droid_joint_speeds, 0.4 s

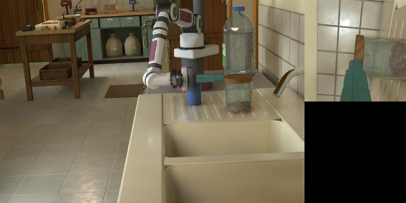R joints 67 70 79 34 122 78, 369 -267 986, 77 64 0, 0 0 -100, 0. Camera 1400 -1573 1329, -71 66 -25, 69 72 -5

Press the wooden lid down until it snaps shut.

[0.00, -0.03, 0.02, 0.00, -0.02, 0.01, 1.00]
